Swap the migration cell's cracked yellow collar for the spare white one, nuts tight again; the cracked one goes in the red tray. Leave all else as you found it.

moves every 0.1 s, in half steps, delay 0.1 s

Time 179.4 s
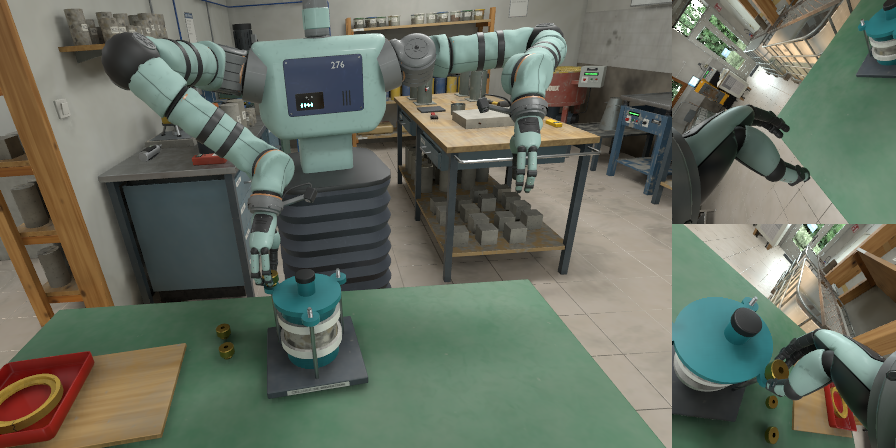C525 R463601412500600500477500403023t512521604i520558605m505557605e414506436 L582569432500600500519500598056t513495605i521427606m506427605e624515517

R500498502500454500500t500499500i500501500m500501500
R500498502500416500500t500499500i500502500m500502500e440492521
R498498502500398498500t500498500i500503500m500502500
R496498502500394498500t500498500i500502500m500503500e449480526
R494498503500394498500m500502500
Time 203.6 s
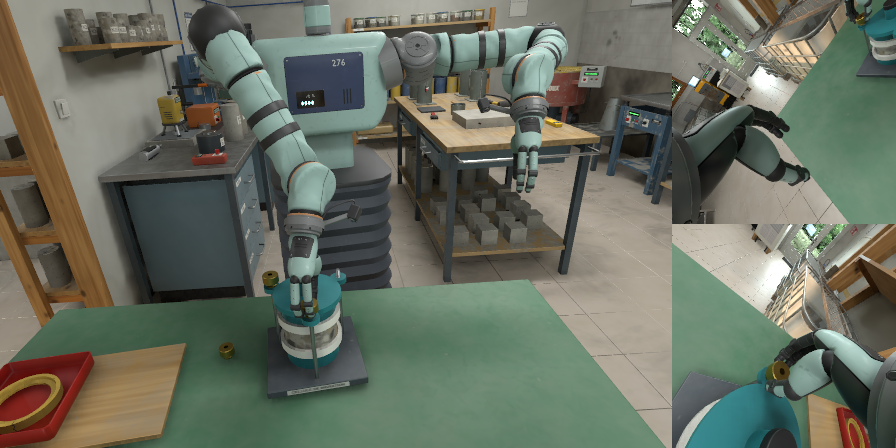C525 R482601387500600499456500410023t513520604i520556605m505556605e450502436 L582569432500600500519500598056t513495605i521427606m506427605e624514517

R498498502502612500500t502508499m500497499
R500496502500612500500t502510498e550576510
R500496504498608500500t502515496i500495499m500495498
R498498504500572500500
Rt502512497i499494499
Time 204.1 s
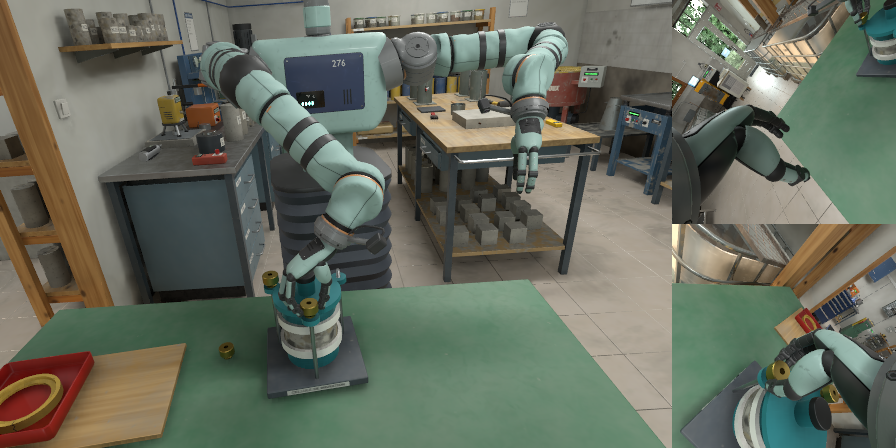C525 R482601387500600500401500483023t513522604i520557605m505557605e461520438 L583569432500600500519500598056t513495605i521427606m506427605e624514517

R498496504500506500500
Rt501510498
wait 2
Rt500510498
Rt500506499i499496499m500497499
R498496502500498500500t500501500i500499500m500499500
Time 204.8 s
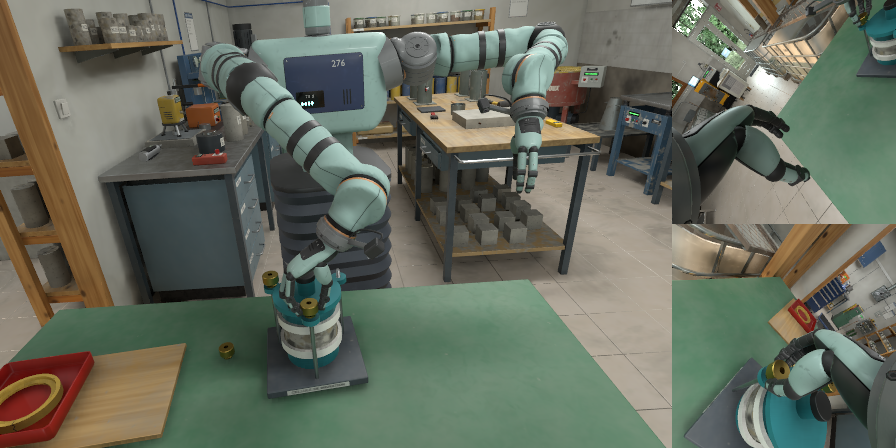C525 R482601387500600500401500486023t514521605i520557606m505557605e461521439 L582569431500600500519500598056t513495605i521427606m506427605e624514517

R498494502500480500500t500499500i500501500m500501500
R498494502500436500500t500499500i500502500m500501500
R496496500500402500500t500498500i500502500m500502500
R496496502500390500500t500497500i500502500m500502500
R496498502500388500500i500502500
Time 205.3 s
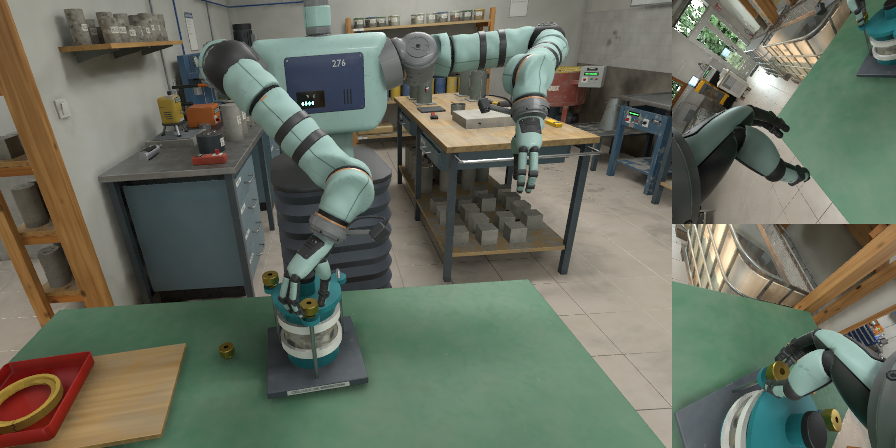C525 R483601387499600500431499428029t514519605i520560606m505560606e451509435 L583569432500600500519500598056t513495605i521427606m506427605e624514517

R496498502502388498500
R496498502502388498500t499499500e412486492
R496498502502388500500t499500500m501500500
R496498502502386500500e426494503
R496498500500386498500e456492503
